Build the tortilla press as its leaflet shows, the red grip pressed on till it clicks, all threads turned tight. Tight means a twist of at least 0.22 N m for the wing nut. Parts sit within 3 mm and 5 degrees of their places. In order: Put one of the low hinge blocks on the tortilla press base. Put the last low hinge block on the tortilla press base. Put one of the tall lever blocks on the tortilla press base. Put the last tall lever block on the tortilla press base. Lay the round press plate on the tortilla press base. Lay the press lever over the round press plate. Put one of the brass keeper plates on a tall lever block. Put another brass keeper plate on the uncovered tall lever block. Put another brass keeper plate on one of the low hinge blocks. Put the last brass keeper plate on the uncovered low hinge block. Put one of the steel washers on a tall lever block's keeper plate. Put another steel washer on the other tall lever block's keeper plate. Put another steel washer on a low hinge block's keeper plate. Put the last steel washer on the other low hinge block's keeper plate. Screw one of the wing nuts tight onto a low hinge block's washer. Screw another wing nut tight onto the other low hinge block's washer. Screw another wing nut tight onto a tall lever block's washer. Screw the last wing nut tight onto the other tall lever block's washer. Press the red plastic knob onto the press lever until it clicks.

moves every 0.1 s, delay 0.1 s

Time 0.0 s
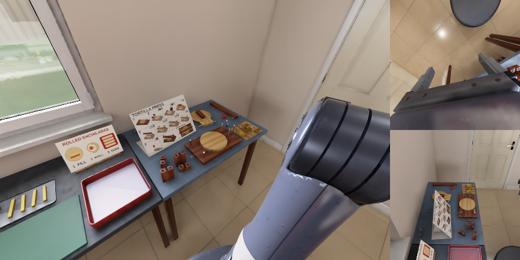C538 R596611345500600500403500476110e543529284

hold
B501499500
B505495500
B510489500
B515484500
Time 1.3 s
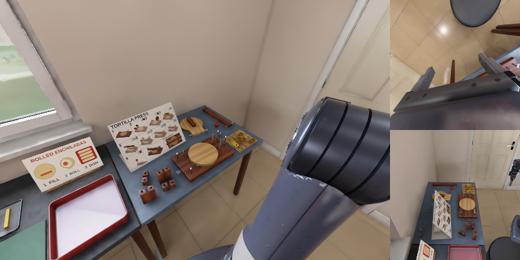C538 R596611345500600500403500476110e542529282

B546450500
B548449500
B549448500
B548448500
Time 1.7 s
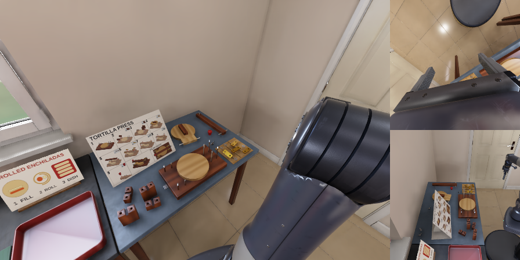C538 R596611345500600500403500476110e541529281

B548449500
B547449500
B546450500
B544452500
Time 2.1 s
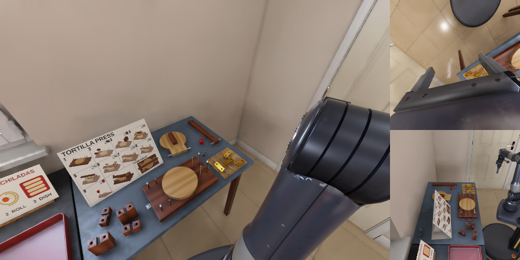C538 R596611345500600500403500476110e541529281

B543455500
B541457500
B537460500
B533464500
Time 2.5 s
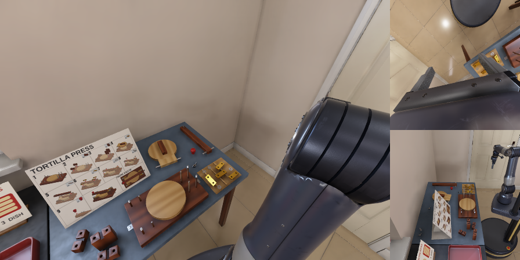C538 R596611345500600500403500476110e542529282

B530468500
B525473500
B521478500
R499499498 B517482500
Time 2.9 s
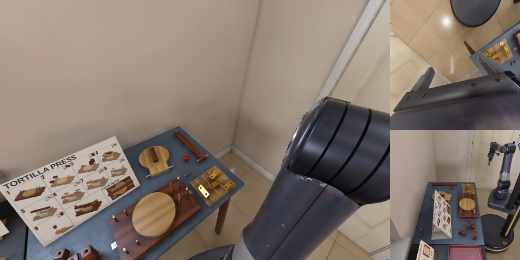C538 R596611345500600500403500476110e542529283

B512487500
B507492500
hold
hold
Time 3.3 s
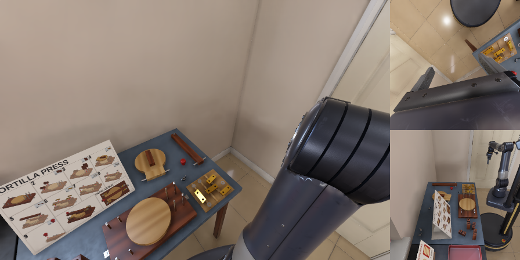C538 R596611345500600500403500476110e543529284

hold
hold
hold
R488502497
R475505495500500500497
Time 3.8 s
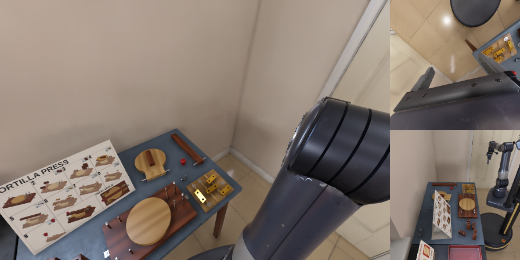C538 R596611345500600500403500476110e543529284

R462508492500499500500
R454510490500499501497
R449511488500499501500
R449511488500499500500
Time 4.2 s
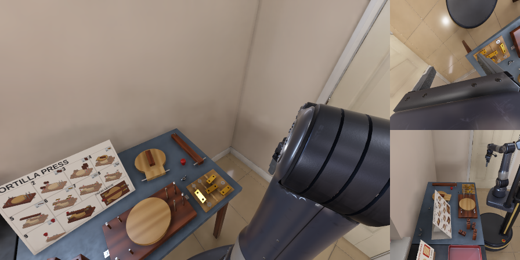C538 R581614342500600500403500475104e536527278

R449512487500499500500
R449512487500499501496
R449512486500499501500
R449512486
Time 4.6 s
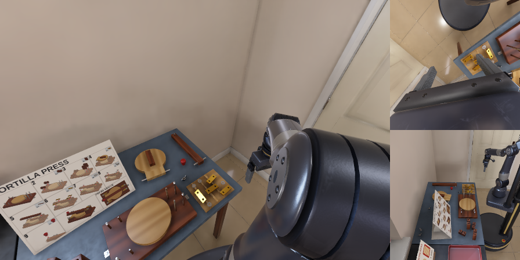C538 R559620337501600500403501474100e529526267

R449512485500499501500
R450512486500498501497
R451512485
R451512484
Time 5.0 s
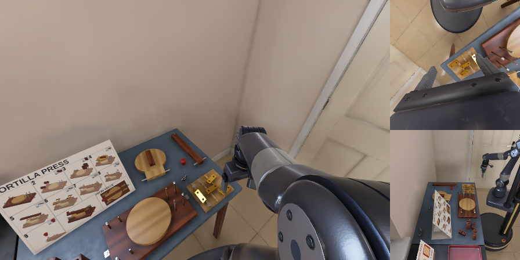C538 R540624331501600500404501472097e529527257

R450512484499499501500
R451512484499499501496
R451513484500499501500
R451513483
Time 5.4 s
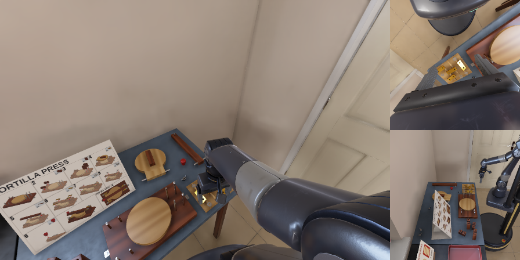C538 R515631324501600500404501471093e534527255

R451513483500499501500
R451513482499499501497
R451514481499499501500
R451514481
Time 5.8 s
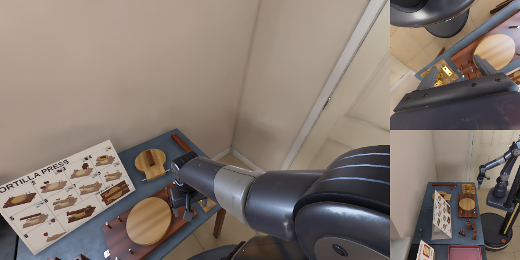C538 R494637316501600500405501469090e534526264

R452513481500499502500
R451514480
R452514480499499501500
R453514480499498501500
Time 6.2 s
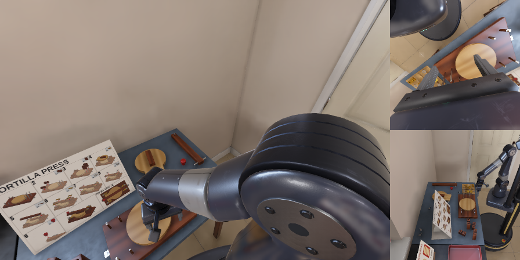C538 R472643307500600501405501468090e523527273

R453515480
R453515479
R452515478500499500500
R453516478
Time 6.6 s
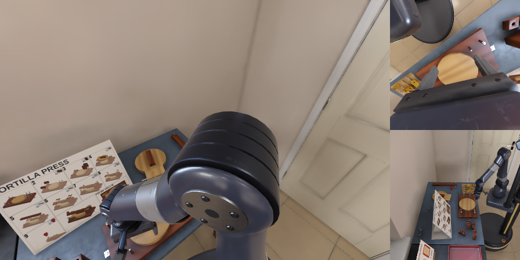C538 R455648299500600500406500466090e506530278

R454516478499499501500
R454516477
R454517477500499501500
R455519477
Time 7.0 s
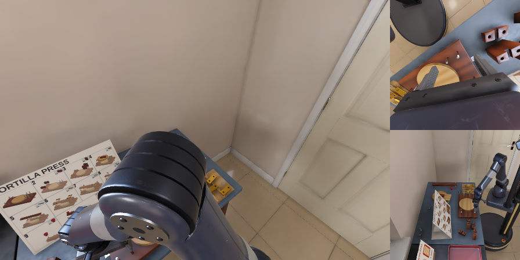C538 R432656288501600500406501465090e489537277

R456520477500499501500
R457520477
R462521479499499501500
R470521483
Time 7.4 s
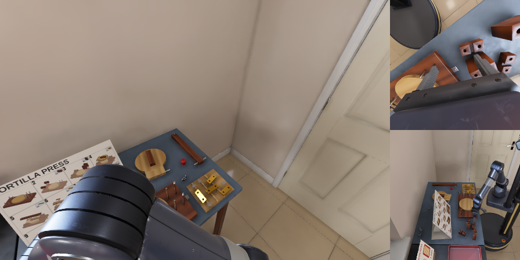C538 R412665278501600501407501464090e472547273

R480517490500499501500
R491510495
R497504499
hold
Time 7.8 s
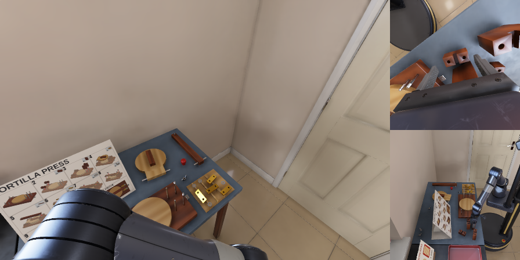C538 R403672273500600500407500463090e464555271

R501500501
hold
hold
hold
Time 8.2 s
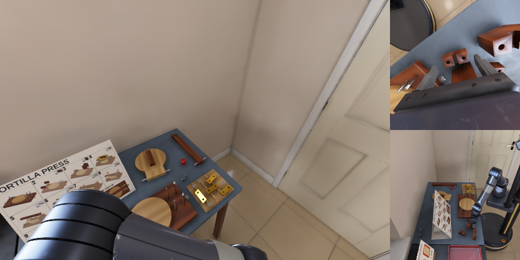C538 R403672273500600500407500463090e464555271

R501499500
hold
R502499500
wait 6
R500508501
R499517501
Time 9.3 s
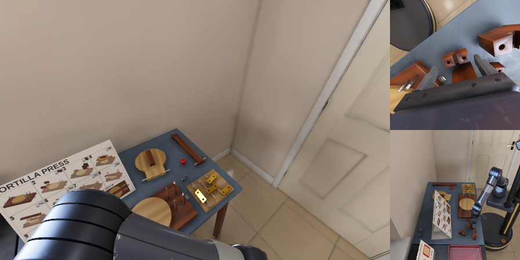C538 R403672273500600500407500463090e464555271

R499521501
R499520501499500500500
R500515500
R500509500
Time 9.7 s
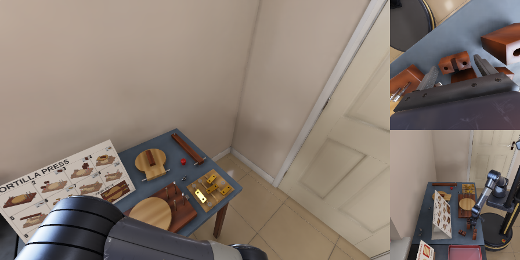C538 R402682273500600499407500463090e460560271

R501503500
hold
hold
R501499500500499500469
hold
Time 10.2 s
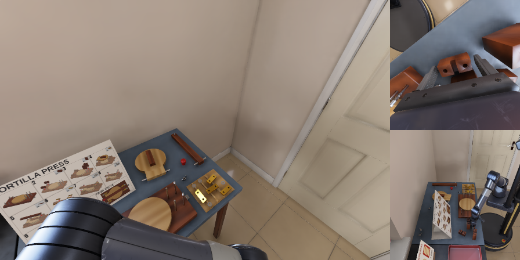C538 R402683273500600499407500463090e458562271

hold
hold
hold
hold
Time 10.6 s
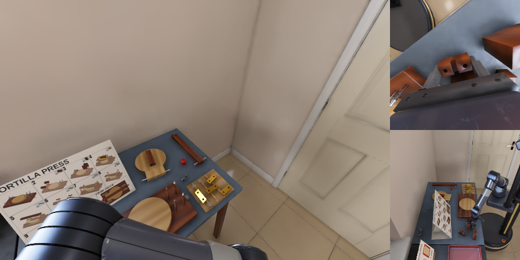C538 R402683273500600499408500462069e458562271

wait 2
R501490501
R503479501
R509468505500499500500
R515462509500497500500
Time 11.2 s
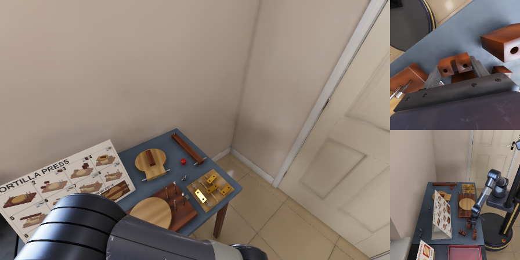C538 R403677274500600499408500462069e461559272

R523463514500495500500
R530468517500494499500
R534474520500493499500
R537478522500492500500
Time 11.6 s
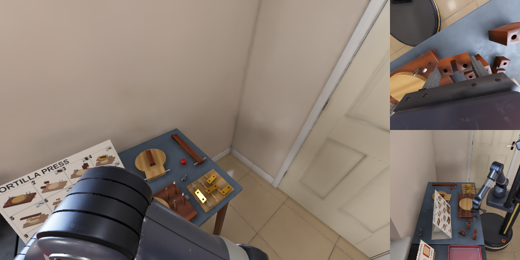C538 R412664279500600499410500456069e473547274

R539485523500491500500
R539491523501491500500
R534500520501493499500
R527506515500495499500
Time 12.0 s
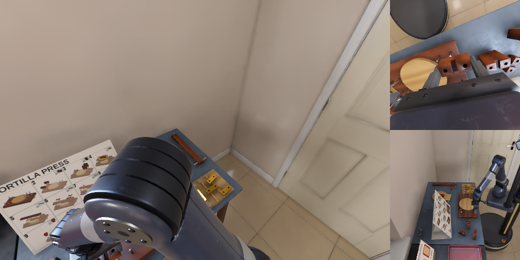C538 R430657290500600500418500443069e486538278

R515509509500497500500
R506507504
R503504501
hold
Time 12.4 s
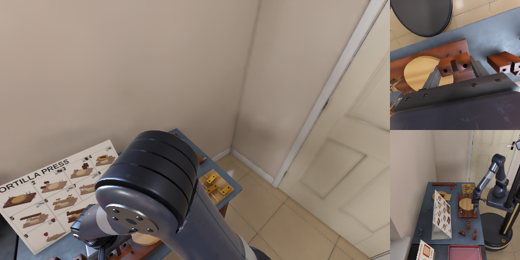C538 R436660293500600500420500440069e488537280

hold
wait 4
R502501500
R502503501500499500500
R502505501
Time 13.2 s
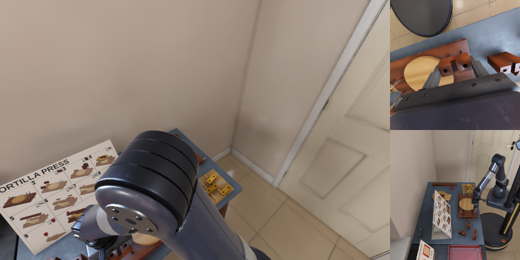C538 R436661293500600500420500440069e488537280

R501506500
R501507500
R501507500
R501506500
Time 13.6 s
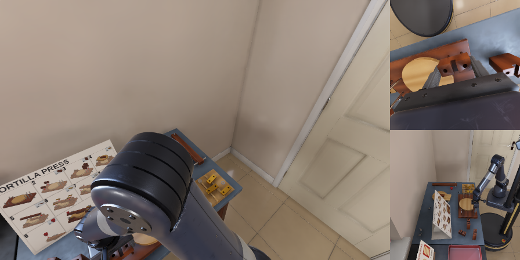C538 R436664293500600500420500439069e486539280

R501506500
hold
hold
R501499500
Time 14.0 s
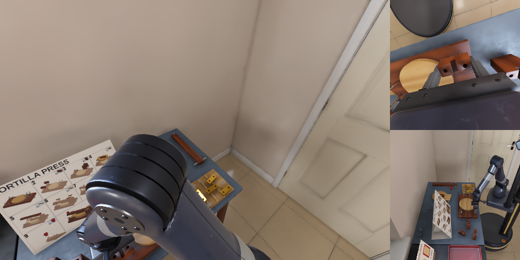C538 R436666293500600500420500439069e484540281

hold
R501501500
R501507500
R501513500
R501518500
